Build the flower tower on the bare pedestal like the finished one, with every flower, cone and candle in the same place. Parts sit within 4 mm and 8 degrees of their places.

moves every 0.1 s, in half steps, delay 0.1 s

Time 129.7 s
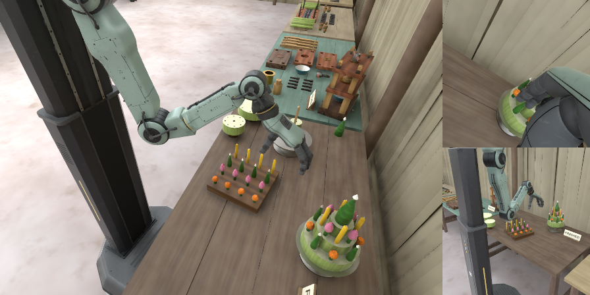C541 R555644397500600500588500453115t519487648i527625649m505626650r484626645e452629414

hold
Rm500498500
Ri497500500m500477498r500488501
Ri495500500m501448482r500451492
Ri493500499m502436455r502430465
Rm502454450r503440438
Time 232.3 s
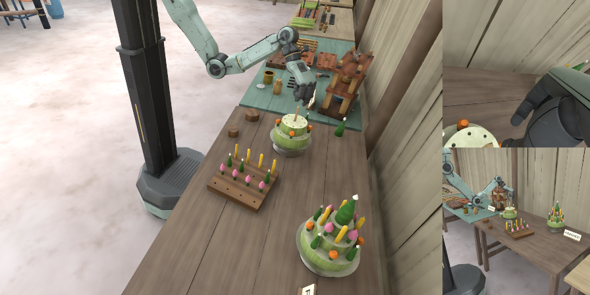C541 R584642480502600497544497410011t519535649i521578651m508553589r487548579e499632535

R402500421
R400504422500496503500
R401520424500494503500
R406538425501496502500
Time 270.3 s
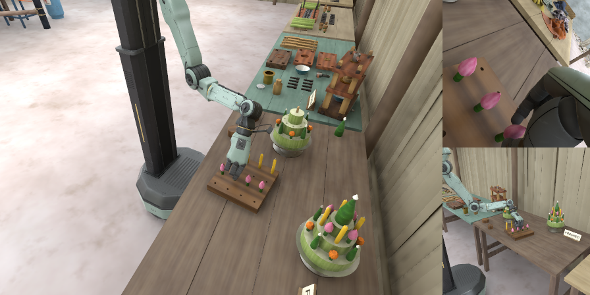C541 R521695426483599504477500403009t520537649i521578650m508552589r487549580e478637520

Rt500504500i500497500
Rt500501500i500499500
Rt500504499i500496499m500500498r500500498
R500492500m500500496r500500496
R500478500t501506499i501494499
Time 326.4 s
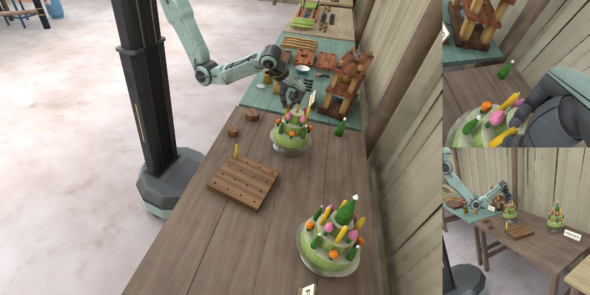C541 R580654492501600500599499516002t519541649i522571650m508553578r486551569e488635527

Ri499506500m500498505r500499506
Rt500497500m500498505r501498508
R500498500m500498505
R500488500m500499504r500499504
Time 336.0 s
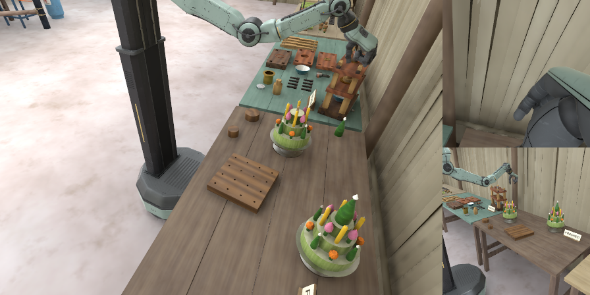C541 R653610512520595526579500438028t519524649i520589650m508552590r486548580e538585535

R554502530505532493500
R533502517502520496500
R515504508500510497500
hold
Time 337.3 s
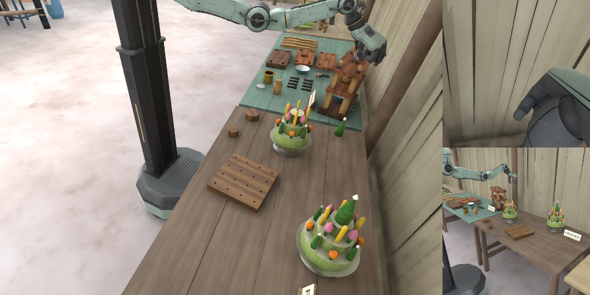C541 R664612518529593524564500423028t519524649i520589650m508552590r486548580e542578540

R500540500e500540500
R500546500e498544501
R500552500e498548501
R500554500e498548501
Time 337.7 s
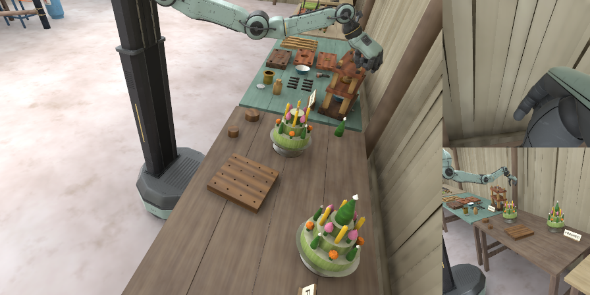C541 R664623517529593524564500423028t519524649i520589650m508552590r486548580e542590540

R500546500e500546500
R500542500e500544500
R499542498e500544500
R499542498e500544500
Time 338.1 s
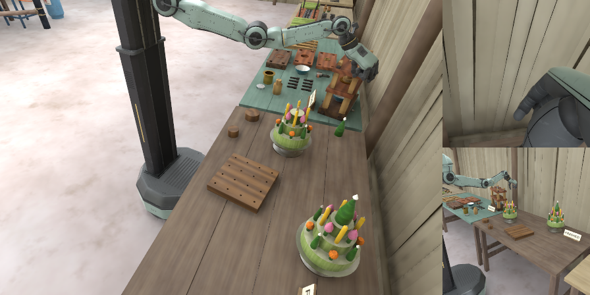C541 R664632517529593524564500423028t519524649i520589650m508552590r486548580e542597540

R500542500e500544500
R500542500e500544500
R500544500e500544500
R500544500e500546500
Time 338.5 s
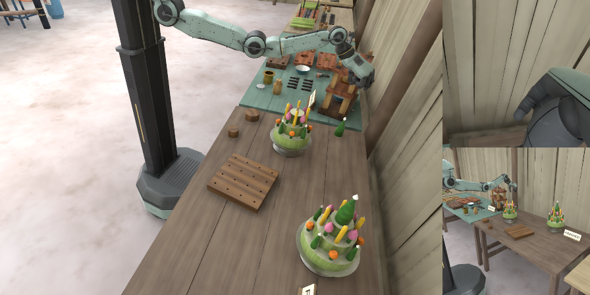C541 R664643517529593524564500423028t519524649i520589650m508552590r486548580e542610540

R500544500e500544500
R500544500e500544500
R500546500e498546501
R500544500e498546501
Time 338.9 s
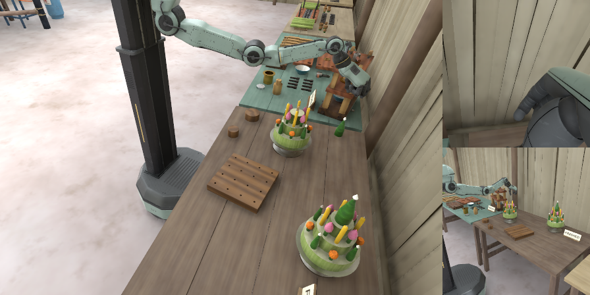C541 R664653517529593524564500423028t519524649i520589650m508552590r486548580e542620540

R500542500e500544500
R500542500e500544500
R498544501e500546500
R500546500e498546501
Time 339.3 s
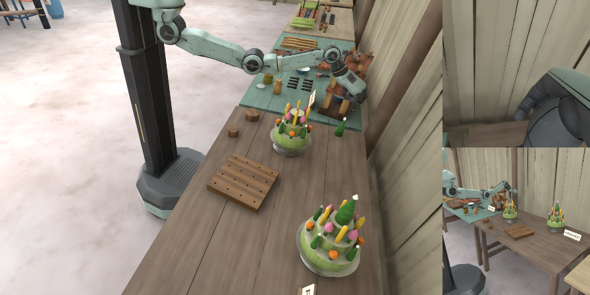C541 R664663517529593524564500423028t519524649i520589650m508552590r486548580e542630540

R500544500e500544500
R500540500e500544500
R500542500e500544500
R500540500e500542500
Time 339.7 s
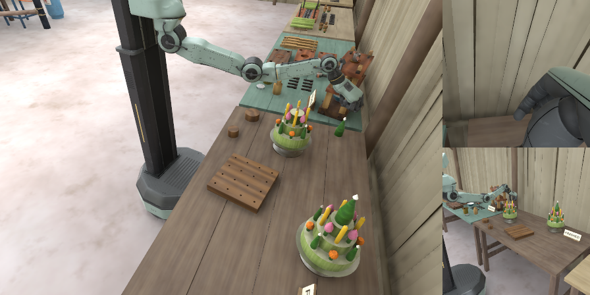C541 R664672517529593524564500423028t519524649i520589650m508552590r486548580e542637540

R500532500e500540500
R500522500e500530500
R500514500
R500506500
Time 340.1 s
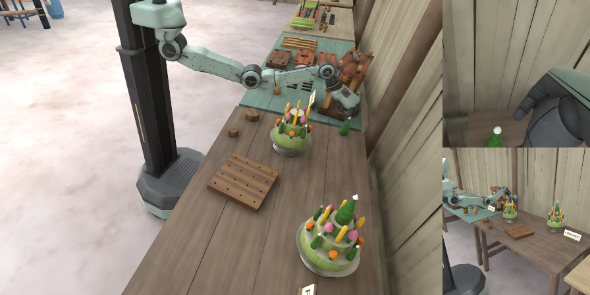C541 R664680517529593524564500423028t519524649i520589650m508552590r486548580e542646540

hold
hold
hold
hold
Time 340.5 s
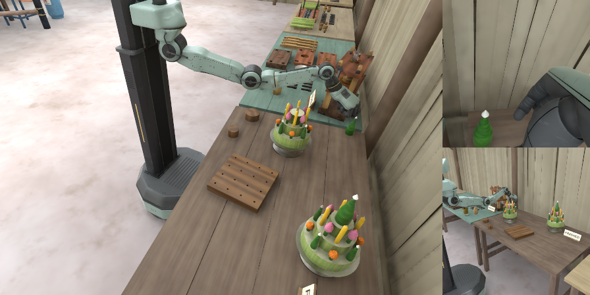C541 R664680517529593524564500423028t519524649i520589650m508552590r486548580e542646540

hold
B507500503
B520500507
B532500511
B538500513
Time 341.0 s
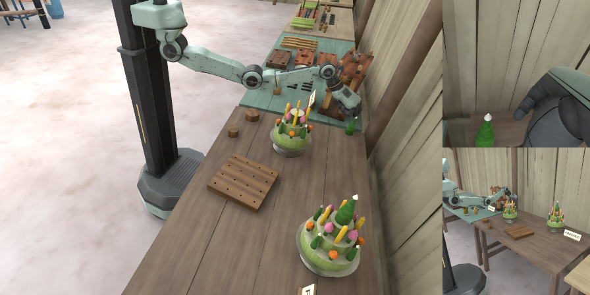C541 R667679518529593524564499423028t519523649i520589650m508552590r486548580e546646539

B535500513
B524500510
B510500505
hold
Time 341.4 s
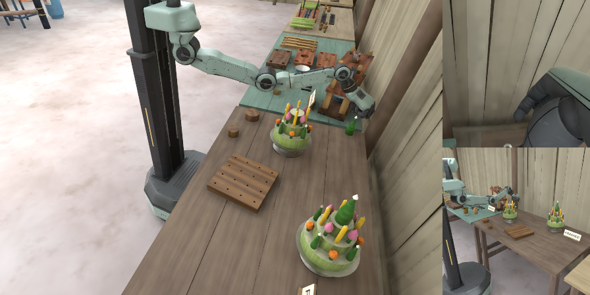C541 R683681519527593525567500426028t519524649i520589650m508552590r486548580e560646537

hold
hold
R502504499
hold
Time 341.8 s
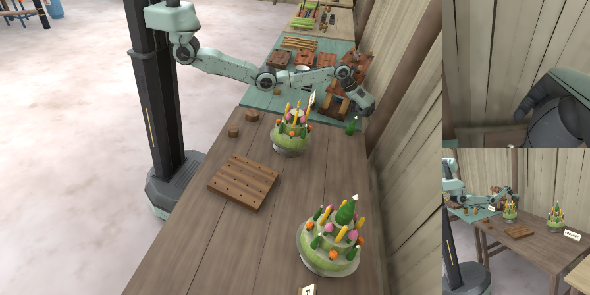C541 R683680520528593525567500426028t519524649i520589650m508552590r486548580e560646537

hold
hold
hold
hold
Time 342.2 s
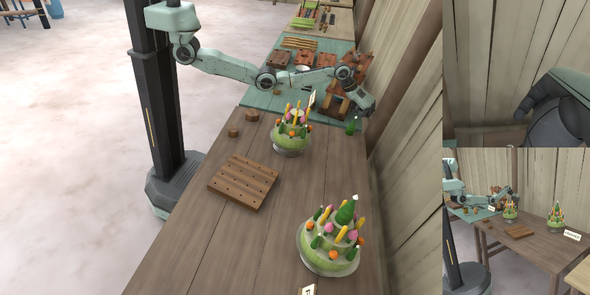C541 R683680520528593525567500426028t519524649i520589650m508552590r486548580e560646537

R496506501
R488516502500502500500
R487540503500506500500
R490560503500508500500
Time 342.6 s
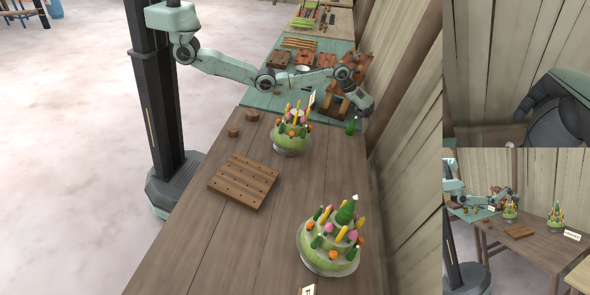C541 R681683520528593525566500425028t519524649i520589650m508552590r486548580e558651538

R494572502500506500500
R497568500t500504500i500499500
R497548500t500507500i500495500
R499526498
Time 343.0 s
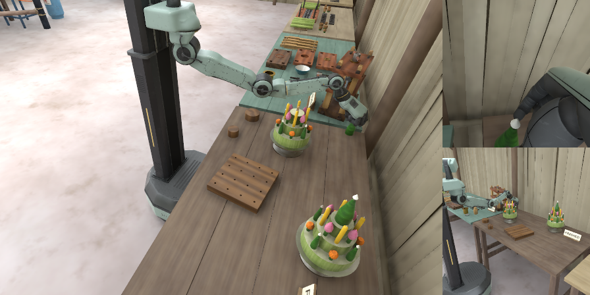C541 R680696521529593524563500423027t519524649i520589650m508552590r486548580e556656539

R500508500t500506500i500495500
R500504500t500505500i500495500
Rt500505500i500495500
Rt500505500i500495500
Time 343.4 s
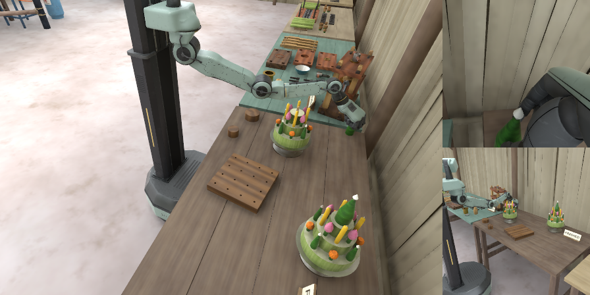C541 R680700520529593524563500423015t519533649i520582650m508552590r486548580e556657539

R500498500t500501500i500499500
Rt500504499i501495499m500500499r500500499
Rt500508498i501492498m500500496r500500497
Rt501510497i502490497r500500496
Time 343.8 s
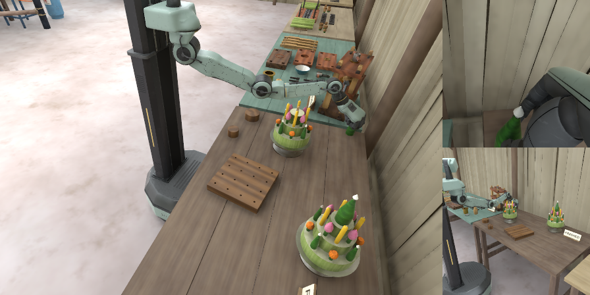C541 R680700520529593524563500423013t519535649i520580650m508552588r486548578e556657539

Ri501491498m500500496
Rt501511497i501490498m500500496r500500497
Rm500500496r500500497
Rt501510498m500500496r500500497
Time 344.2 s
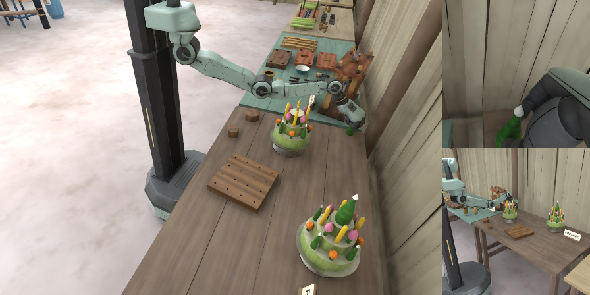C541 R680700520529593524563500423011t519536648i520579650m508553583r486548575e556657539

Rm500500496r500501497
R500496500m500500496r500501497
R500488500e500488500
R500478500m500501497r500501497e500476500
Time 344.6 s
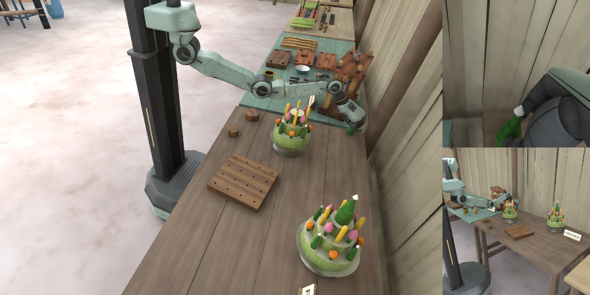C541 R680699520529593524563500423010t520537649i520579650m508553578r486549571e556657539

R500470500e500468500
R497464500e500464500
R499456498r500502499e500458500
R500450500e502454499
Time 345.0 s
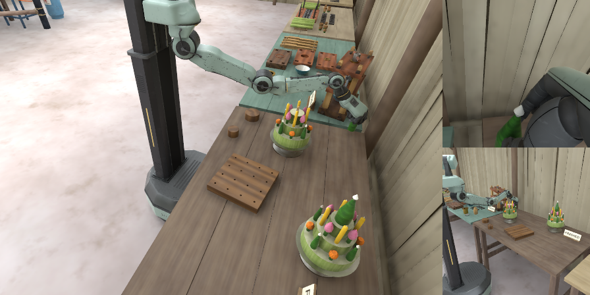C541 R680692520529593524563500423010t520537648i520578650m508554576r486550568e556651539

R500448500i501490498e502456499
R498456501e500460500
R500458500e500458500
R500458500e500458500
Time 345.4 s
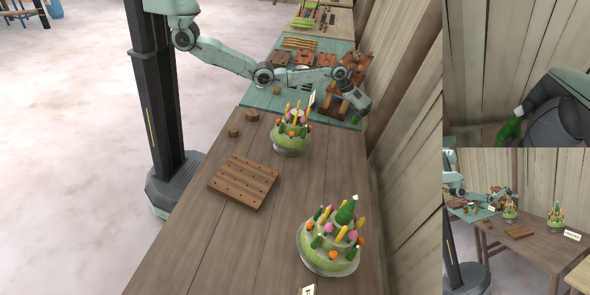C541 R680681520529593524563500423009t520537649i520578650m508554576r486552568e556641539

R500456500e500458500
R500456500e500458500
R500460500e500460500
R500464500e500460500
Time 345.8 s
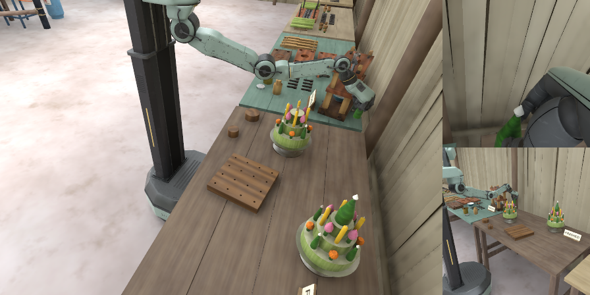C541 R680671520529593524563500423009t520537649i520577650m508554576r486552568e556631539

R500460500e500460500
R500458500e500460500
R500462500e500460500
R500460500e500460500
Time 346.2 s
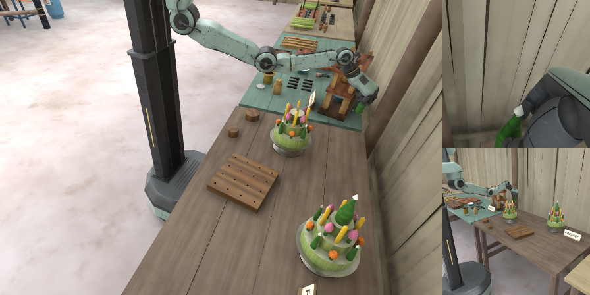C541 R680662520529593524563500423009t520537649i520577650m508554576r486552568e556620539

R499460498e500462500
R499460498e500460500
R500458500e500458500
R500458500e500458500
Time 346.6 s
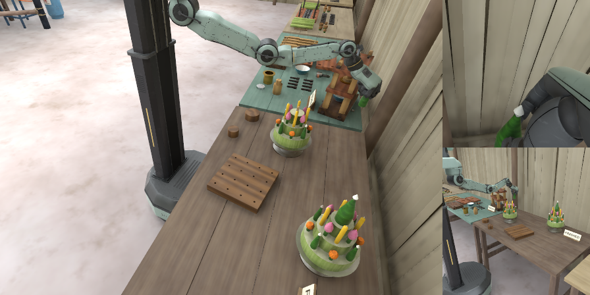C541 R680652520529593524563500423009t520537649i520577650m508554576r486552568e556611538

R498460501e500460500
R498458501e500458500
R500458500e500456500
R500456500e500456500
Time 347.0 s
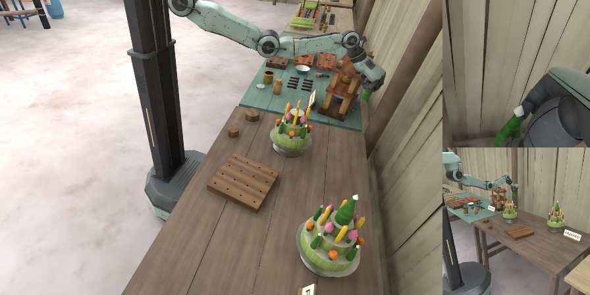C541 R680644521529593524563500423009t520537649i520577650m508554576r486552568e556604539

R500454500e500456500
R500458500e500458500
R500462500e500460500
R500466500e500462500
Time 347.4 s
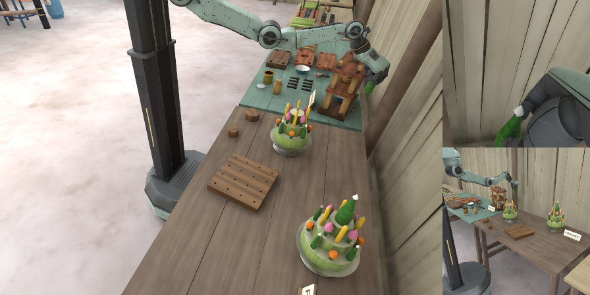C541 R680634521529593524563500423009t520537649i520577650m508554576r486552568e556592539

R500474500e499466498
R499484498e499478498
R499492498t502509497
hold
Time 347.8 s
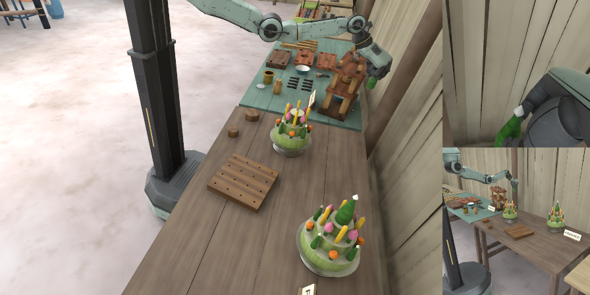C541 R680630520529593524563500423009t520537648i520577650m508554576r486552568e556587538

hold
hold
hold
R496498498
